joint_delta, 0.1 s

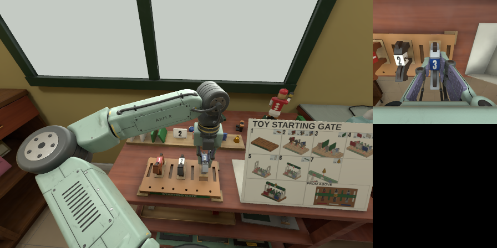R joints -60 101 72 127 -109 -98 110, 585 -33 97, 0 0 -100, 1 -100 0, 19. Torso joints 608. Base. Camera 242 6 529, 78 6 -62, 8 -100 0

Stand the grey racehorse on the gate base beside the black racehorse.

R500495505504507502502481 B500500500
